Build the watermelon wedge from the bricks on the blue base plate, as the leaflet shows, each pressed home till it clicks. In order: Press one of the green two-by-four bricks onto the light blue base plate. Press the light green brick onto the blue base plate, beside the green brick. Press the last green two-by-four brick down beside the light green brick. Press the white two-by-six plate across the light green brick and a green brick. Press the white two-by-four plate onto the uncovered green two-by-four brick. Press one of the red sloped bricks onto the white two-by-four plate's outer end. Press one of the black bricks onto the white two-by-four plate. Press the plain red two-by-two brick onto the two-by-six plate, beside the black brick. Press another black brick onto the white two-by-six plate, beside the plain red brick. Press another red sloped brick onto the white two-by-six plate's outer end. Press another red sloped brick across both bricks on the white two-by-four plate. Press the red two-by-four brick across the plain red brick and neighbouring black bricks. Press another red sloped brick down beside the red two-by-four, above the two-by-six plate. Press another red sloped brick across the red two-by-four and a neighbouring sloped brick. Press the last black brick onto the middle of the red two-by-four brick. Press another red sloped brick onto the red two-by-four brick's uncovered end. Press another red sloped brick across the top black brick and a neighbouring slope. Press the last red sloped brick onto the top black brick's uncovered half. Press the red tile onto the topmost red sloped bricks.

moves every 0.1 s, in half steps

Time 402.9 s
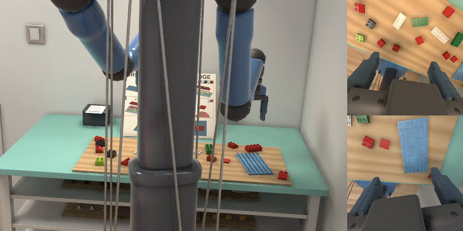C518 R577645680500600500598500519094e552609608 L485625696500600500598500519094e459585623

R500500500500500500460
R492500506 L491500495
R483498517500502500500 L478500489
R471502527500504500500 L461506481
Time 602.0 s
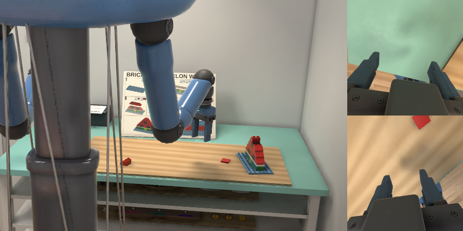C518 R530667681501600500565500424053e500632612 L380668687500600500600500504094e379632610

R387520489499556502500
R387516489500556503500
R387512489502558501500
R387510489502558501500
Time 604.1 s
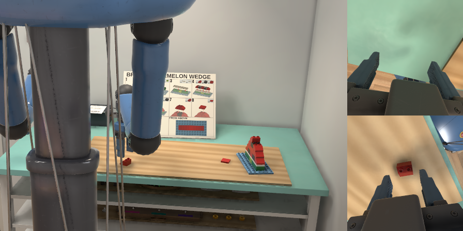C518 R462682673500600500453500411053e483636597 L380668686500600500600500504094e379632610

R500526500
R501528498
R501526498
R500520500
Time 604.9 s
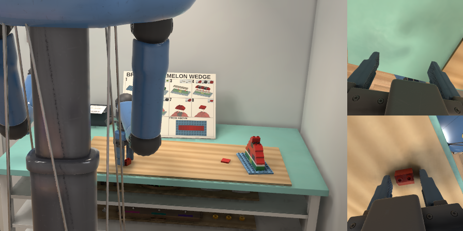C518 R462690673500600500454500411053e483637596 L380668686500600500600500504094e379632610

R500498500500500500460
R500498500500500500460
R500500500500500500460
R500500500500500500463
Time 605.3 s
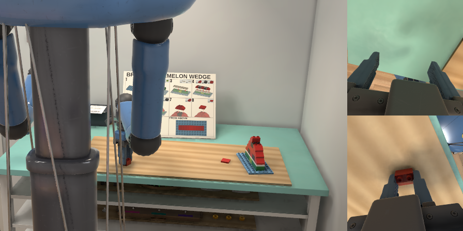C518 R462689673500600500453500411031e483636596 L380668686500600500600500504094e379632610

hold
hold
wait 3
R516494500500492500500
R536488502500482500500
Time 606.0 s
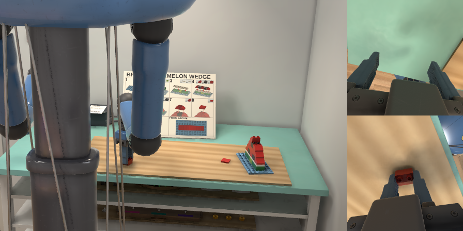C518 R464689673500600500458500409030e484637596 L380668686500600500600500504094e379632610

R554482502500474500500
R571476501500466500500
R591468503500456500500
R606464503498448499500
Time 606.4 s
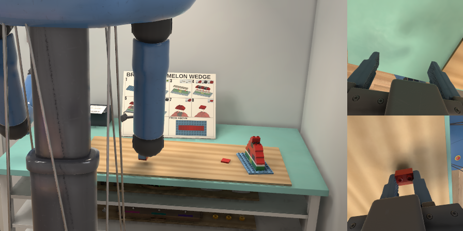C518 R482683674499600500486500401030e486637595 L380668686500600500600500504094e379632610

R612462506500444497500
R612462506500444497500
R612464506500444497500
R612464506500444497500
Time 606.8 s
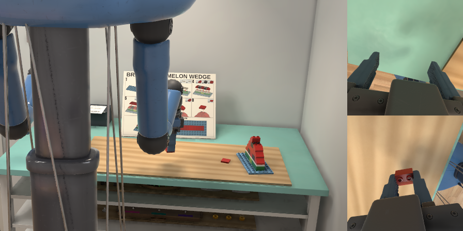C518 R507674675499600500529500404030e490636599 L380668686500600500600500504094e379632610

R614468504498444499500
R615470506500444500500
R614472507501444498500
R612476506500444497500
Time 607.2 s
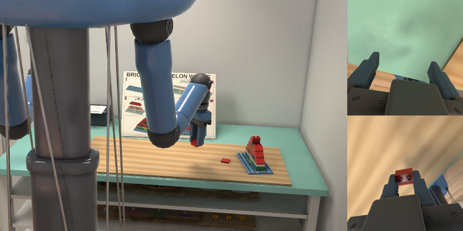C518 R532668677499600500566501425030e498634607 L380668686500600500600500504094e379632610

R612476506500444497500
R612472506500444497500
R612468506500444497500
R612466506500442500500
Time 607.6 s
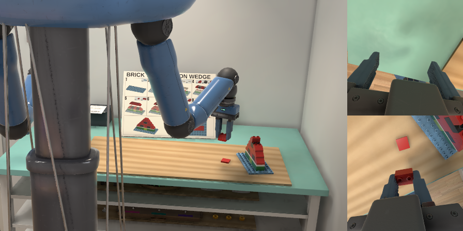C518 R557662678500600500592500460030e510629616 L380668686500600500600500504094e379632610

R612472506500444500500
R609480506500446497500
R597488505500452497500
R580494504501460498500
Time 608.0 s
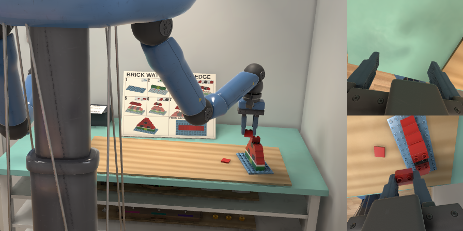C518 R580658679499600500600501498030e524620623 L380668687500600500600500504094e379632610

R558502503501470498500
R540506503501480498500
R520506502501488498500
R504502501
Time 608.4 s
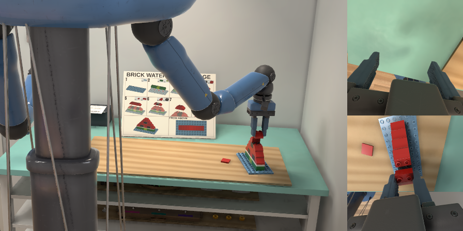C518 R587660679500600500599500512030e530615625 L380668686500600500600500504094e379632610

hold
R500498500
hold
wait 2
R500504500
